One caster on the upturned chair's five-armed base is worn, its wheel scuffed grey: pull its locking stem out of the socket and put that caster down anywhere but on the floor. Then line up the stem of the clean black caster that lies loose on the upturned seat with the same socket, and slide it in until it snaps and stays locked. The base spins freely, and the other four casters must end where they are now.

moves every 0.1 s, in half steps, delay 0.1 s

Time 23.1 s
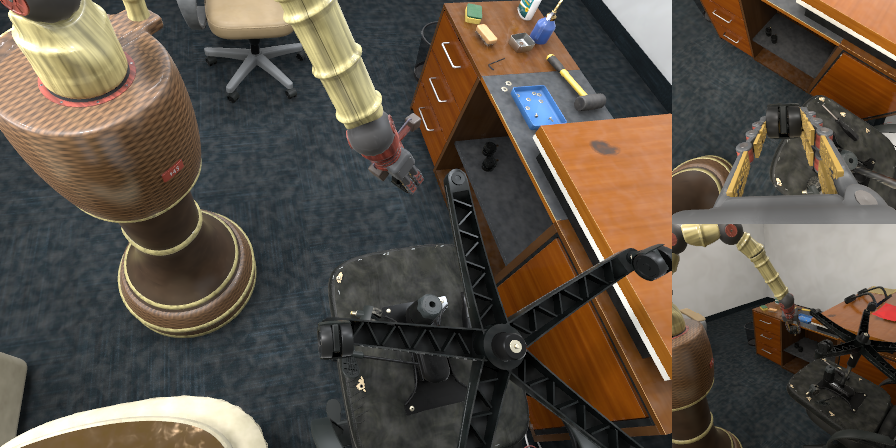C560 R560687395543586529573487433048e467547393

R508410503482472509500
R509410501482472509500
R508410499484470509500
R508410499482470509500
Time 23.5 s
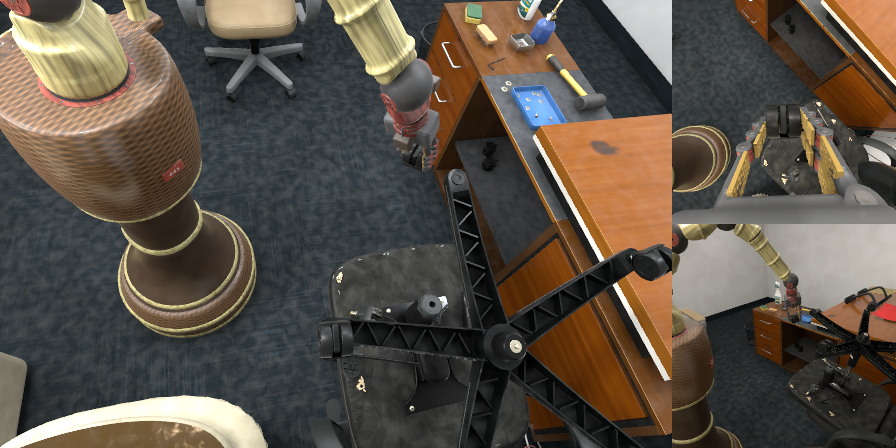C560 R562668396531592526586484452048e466534397

R510410498482472509500
R511408500482472509500
R510408498482470509500
R510408498482470509500
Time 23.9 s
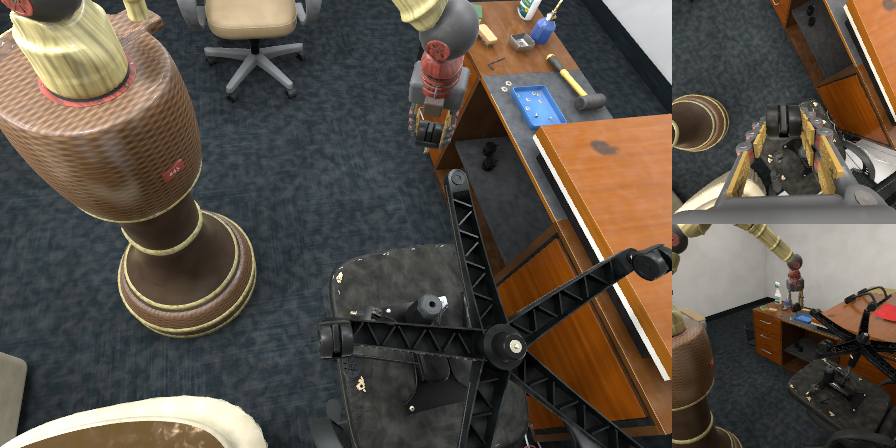C560 R565650397520596519595486474048e464527401

R510410498481472507500
R512416491481472507500
R514424481482472509500
R516442464484474509500
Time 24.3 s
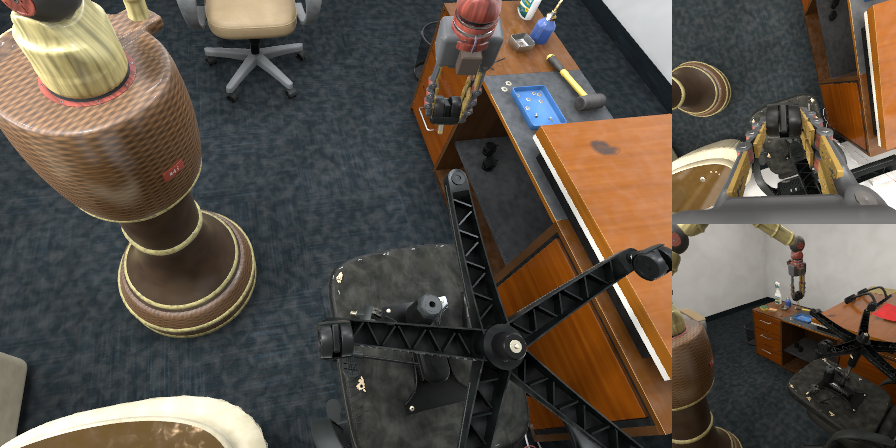C560 R567632396511599508599490497048e463523405

R517462446485476506500
R517484431487478505500
R516498422489482504500
R516508422489484504500
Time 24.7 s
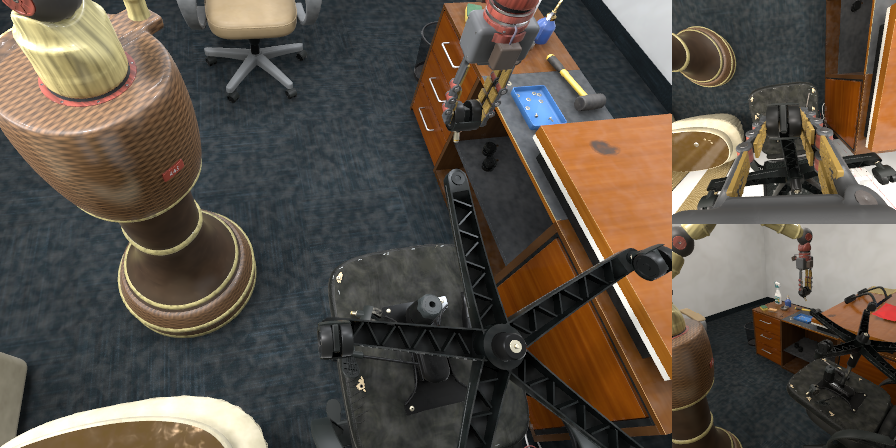C560 R572626383505600499599496515048e467527403

R514512428491486504500
R511510442492490501500
R506504457494492500500
R499498477
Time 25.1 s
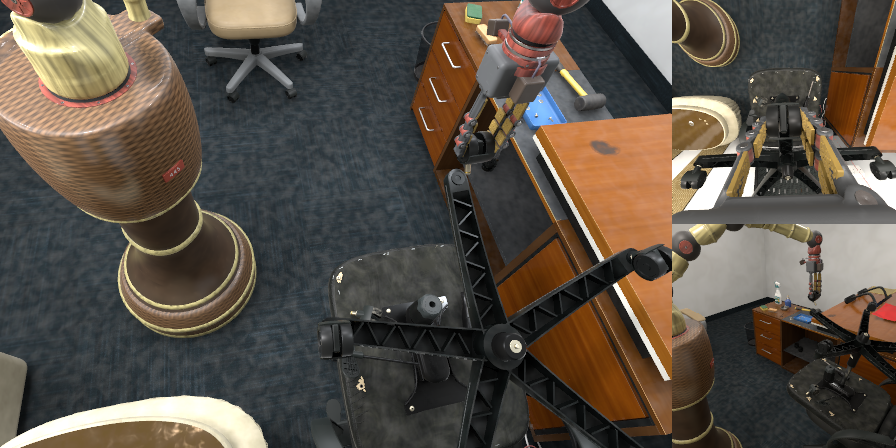C560 R576629369502600494597499524048e473534397

R497496493
hold
R496496501
hold
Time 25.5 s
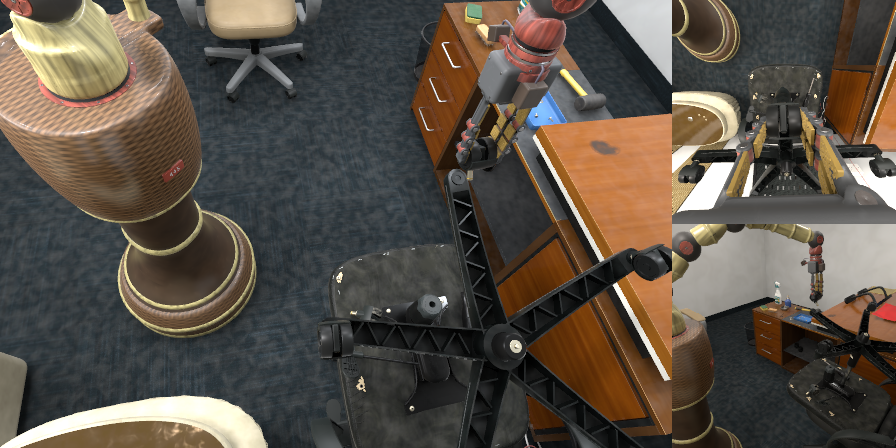C560 R576629367502600493597500525048e474535396

hold
hold
R494496500
R494496500
hold
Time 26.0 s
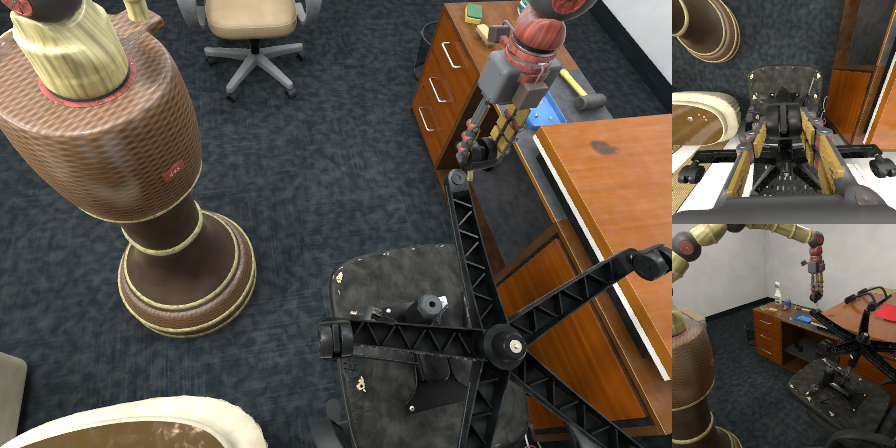C560 R576629367502600493597500525048e474535396

hold
R497498493508500503500
R499498487517500504500
R501502480524500506500
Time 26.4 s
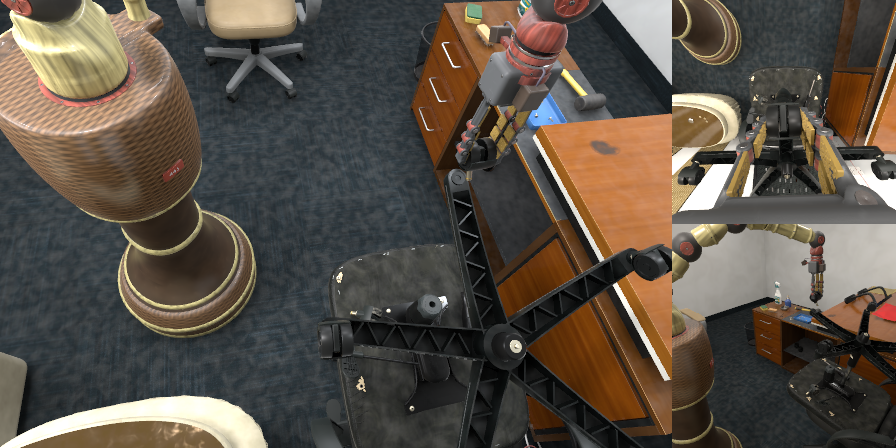C560 R576629366501600496597500525048e475537395

R500502478526500507500
R500504478528500506500
R501502480528500506500
R499500486524500506500
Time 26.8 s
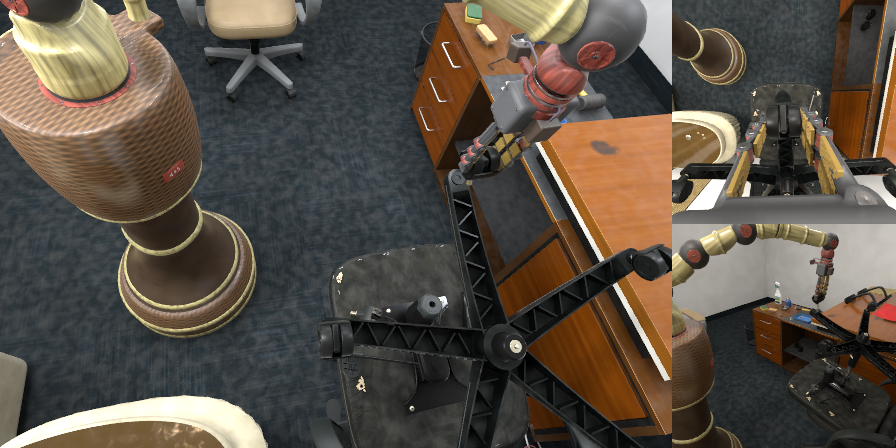C560 R578631362496599516597500525048e480548386

R496500491517500504500
R494496496509500501500
hold
R492494501500500500500
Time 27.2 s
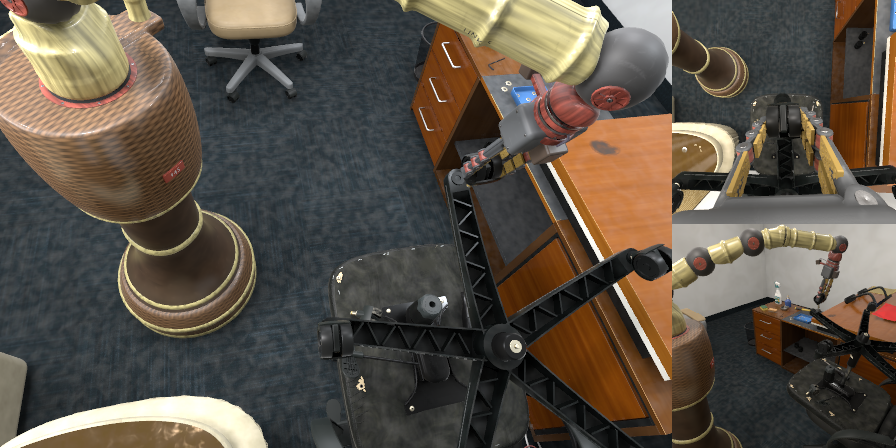C560 R578631359493596527597500526048e484559380

hold
R494498500
hold
R493500503
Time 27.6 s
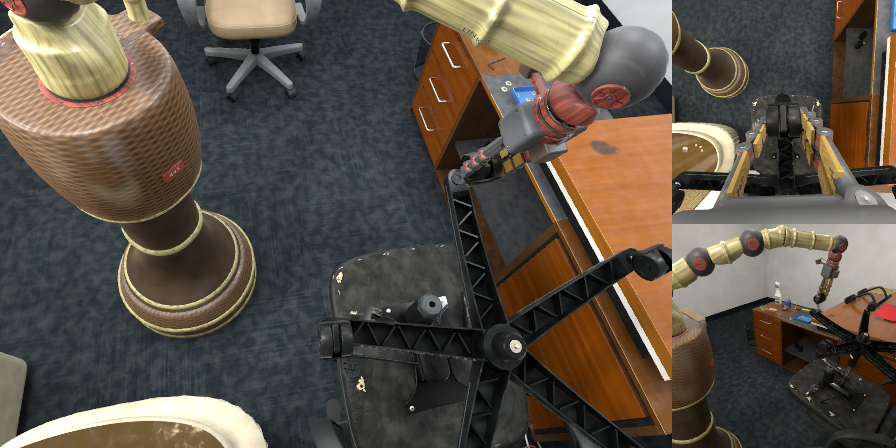C560 R578631359493596527597500526048e484559379

R490504506
R489504511
R490502513
R491500514
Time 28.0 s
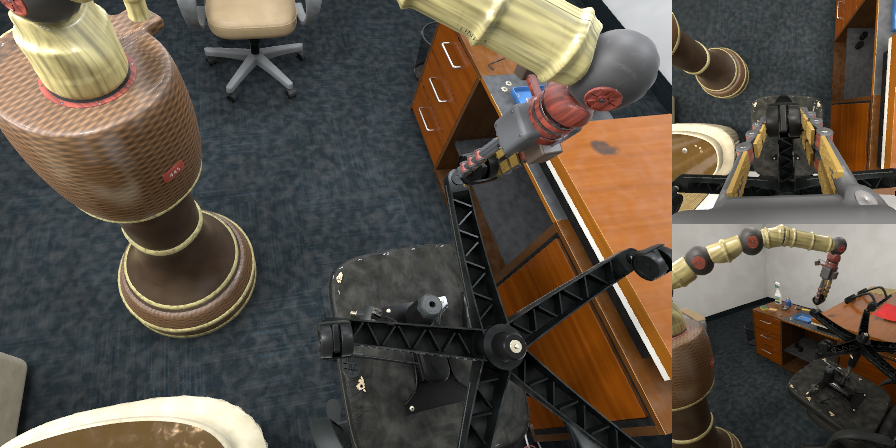C560 R577633361493596527597500526048e483558380

R491502514
R491502514
R488502513
R490502513
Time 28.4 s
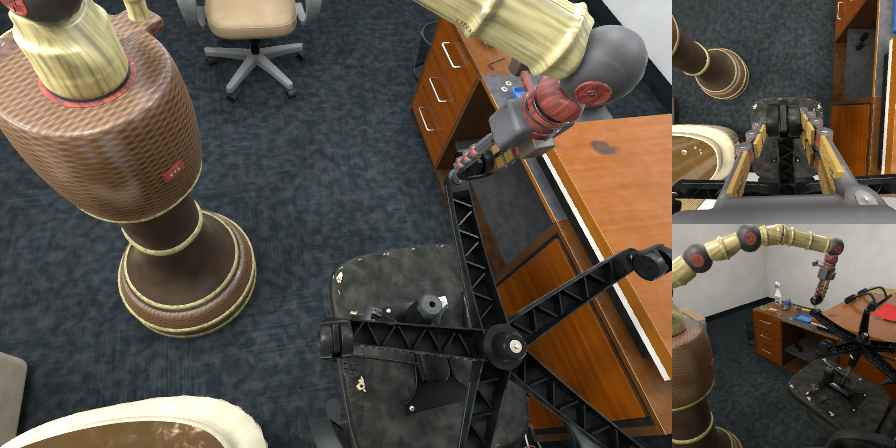C560 R576634364493596527597500526048e482554382

R492502512
R491504510
R492504507
R493504505
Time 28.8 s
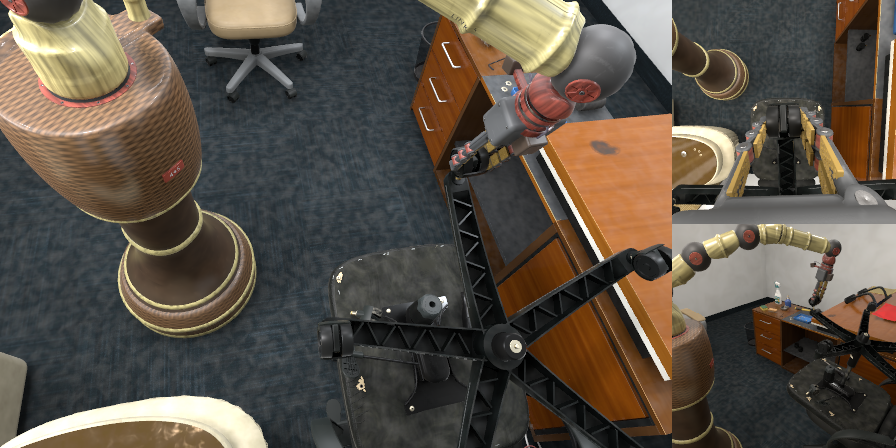C560 R576636367493596527597500526048e482552383

R494504502
hold
hold
R497502497
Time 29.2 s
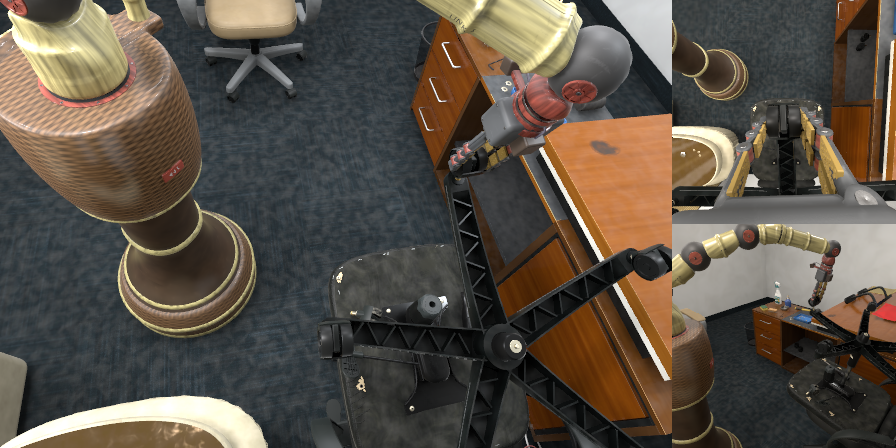C560 R575637367493596527597500526048e482552384

R499504492
R499504487
R497504486
R497504486
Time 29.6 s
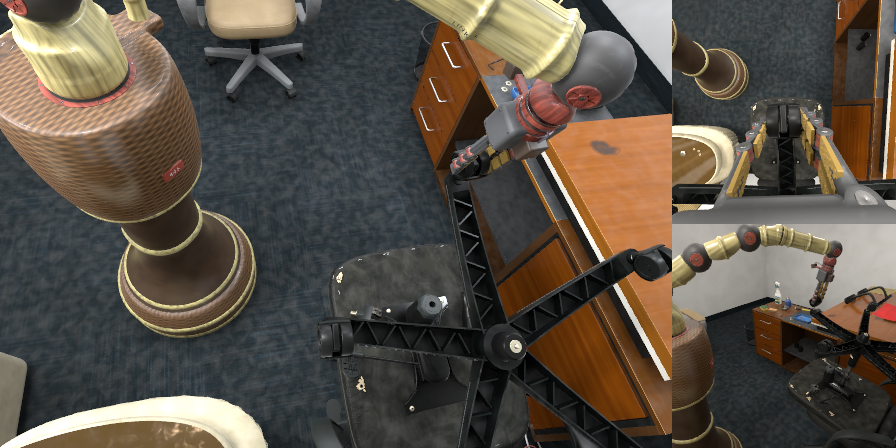C560 R576637365493596527597500526048e482554383

R496504489
R496502489
R497502488
R497502486
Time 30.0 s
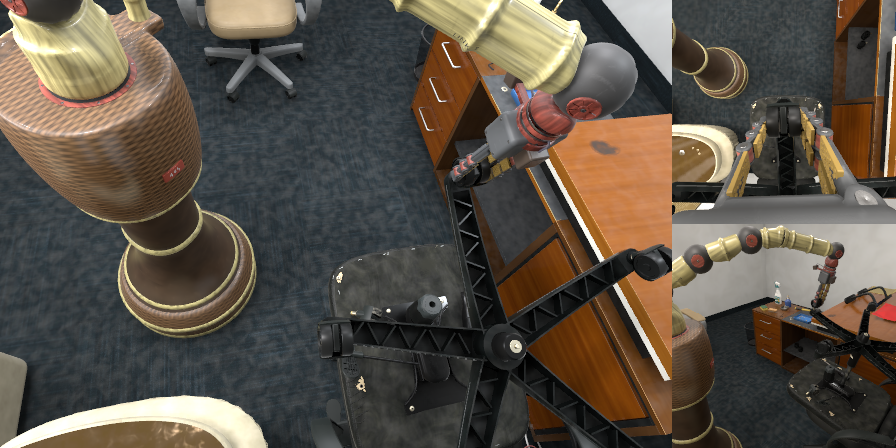C560 R577639362493596527597500526048e483556381

R497502488
R493506494
R490510502
R487510505
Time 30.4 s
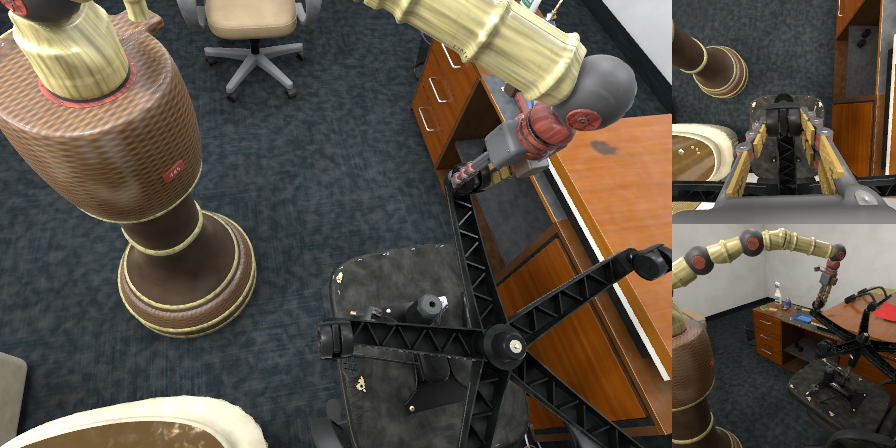C560 R577641360493596527597500526048e484559380

R487512505
R490514506
R488522509
R492526512
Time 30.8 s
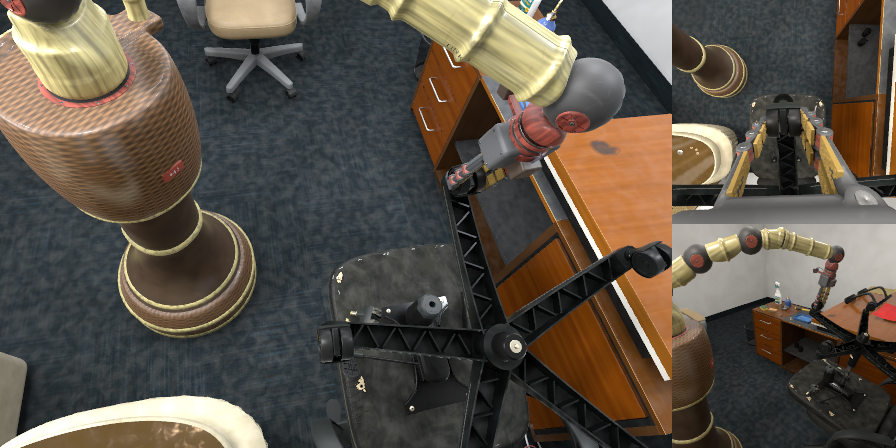C560 R576642360494596526597499525048e483557380

R494530513
hold
R491528510
R491516506
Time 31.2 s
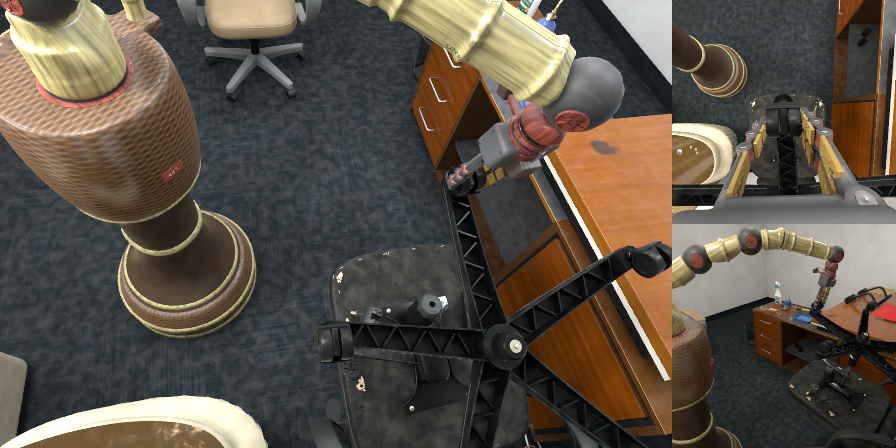C560 R576642361494596526597499526048e483558380

R494502500
R494496500
R493492499
R491490499
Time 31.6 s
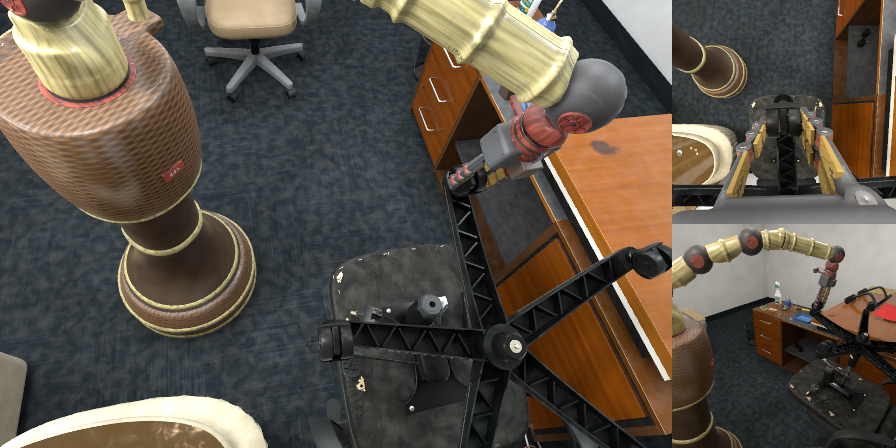C560 R576642361494596527597499526048e483558380

hold
hold
hold
hold
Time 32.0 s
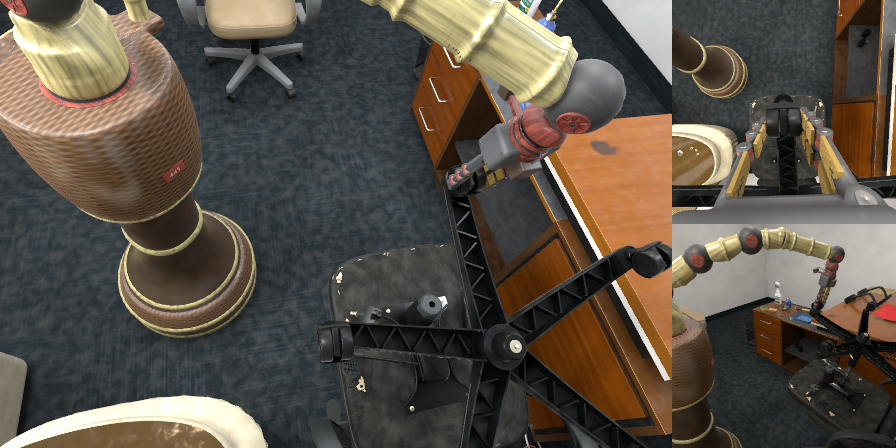C560 R576642361493596527597500525048e482557380

R496494500
R494498500500500500518
hold
hold
R496498501
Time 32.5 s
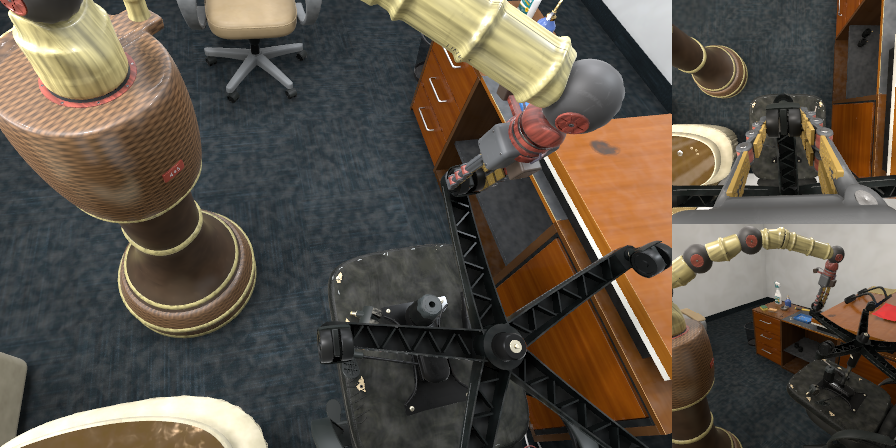C560 R576642361493596527597499525048e482557380

hold
hold
hold
hold
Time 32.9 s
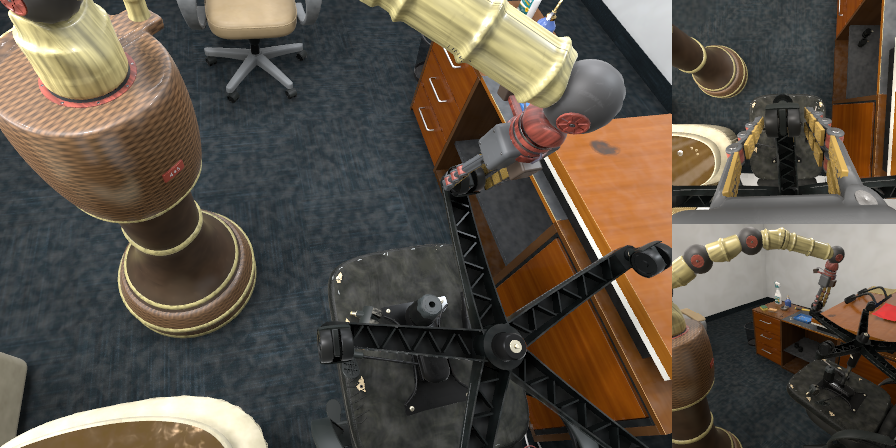C560 R576643361493596527597500525066e483557380

R494494500500500500511
R496478495
R497456488500500500530
R500434483
R501422480500500500540
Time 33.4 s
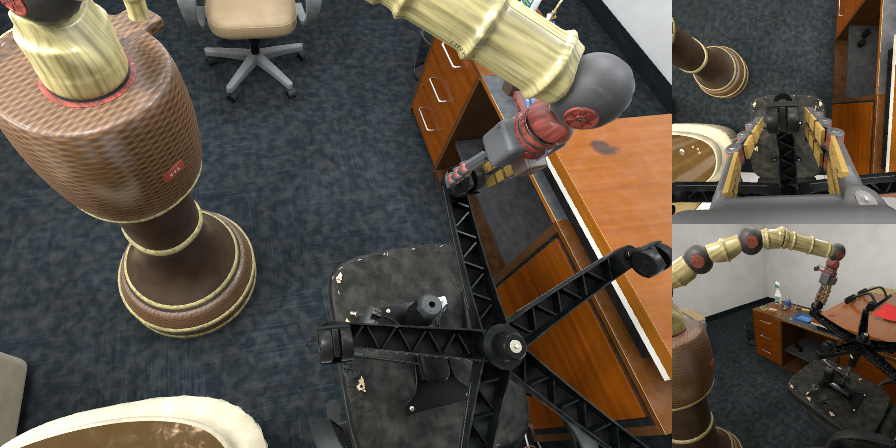C560 R576638359493596527597500526069e483557380

R497428482500500500536
R495446487e524554484
R496452489e529574482
R494456491500500500524
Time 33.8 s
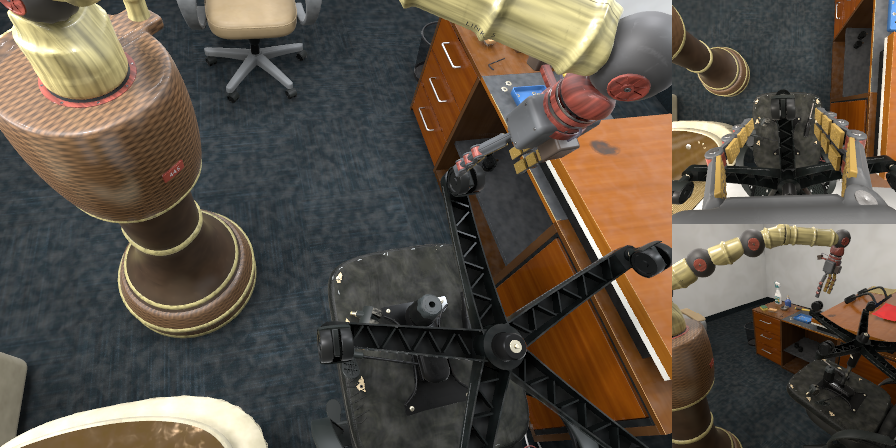C560 R577624356493596527597500526102e484560377

R488476496
hold
hold
R485498506
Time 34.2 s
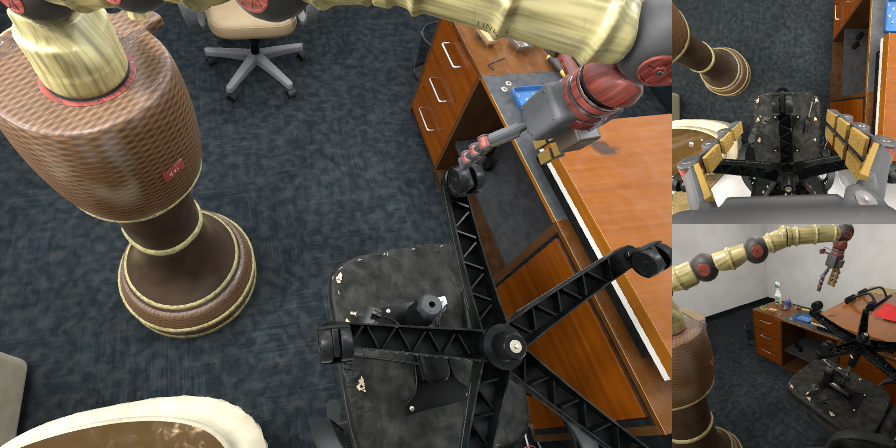C560 R578618354493596526597500526126e486566376

hold
hold
hold
hold
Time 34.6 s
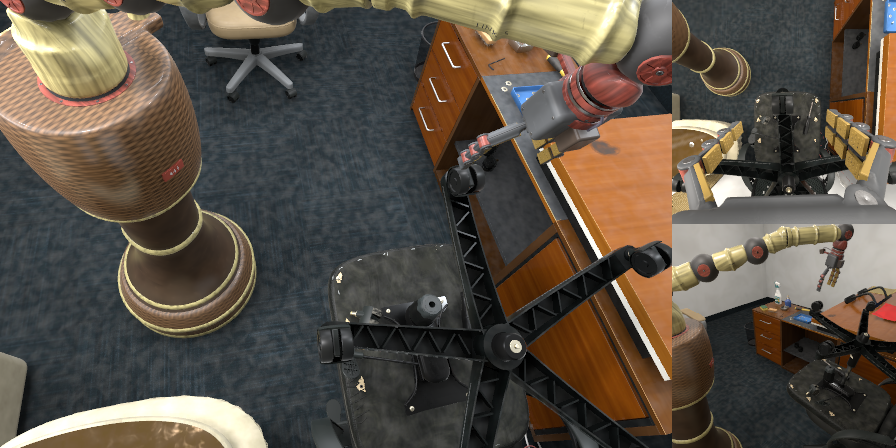C560 R578618354493596527597500526126e486567376

R484498504500500500500
hold
hold
hold
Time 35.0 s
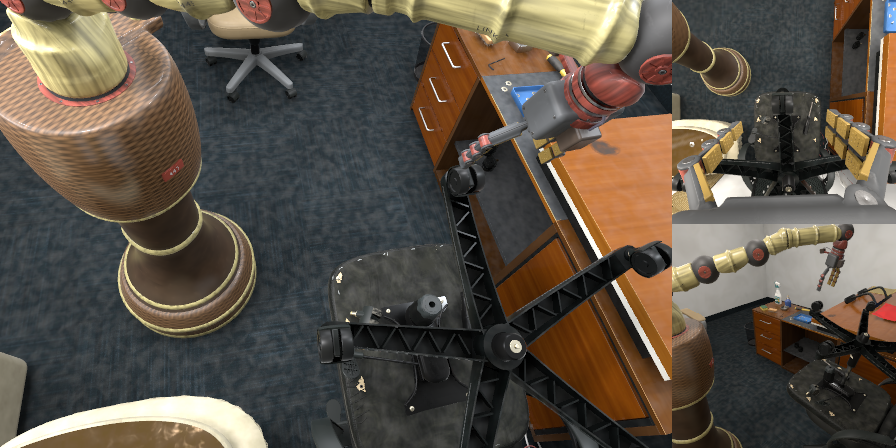C560 R578618354492596527597501526126e487569375

hold
hold
hold
hold
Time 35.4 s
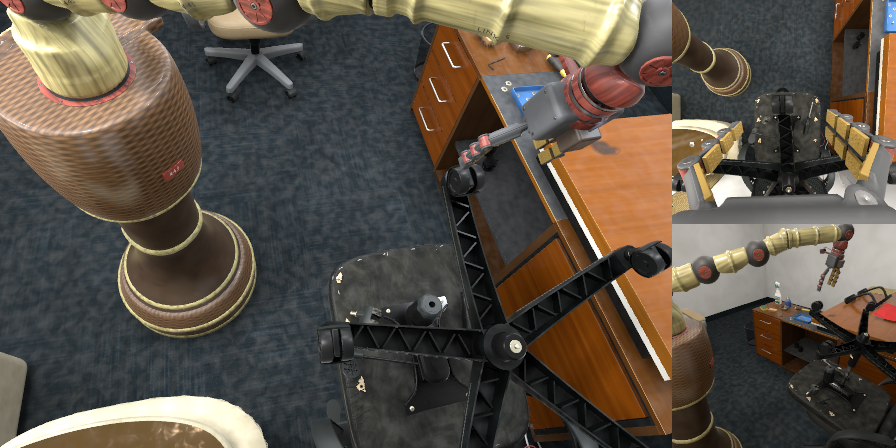C560 R578618354492596527597501526126e487569375

hold
hold
hold
hold
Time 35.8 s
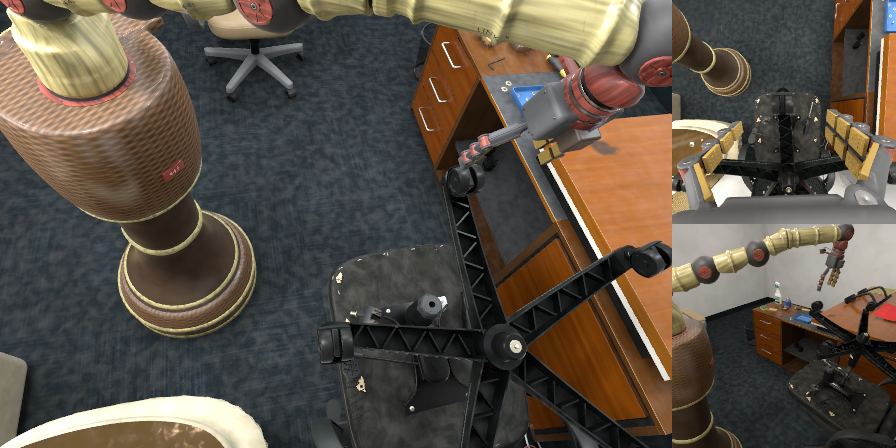C560 R578618354492596527597501526126e487569375

done
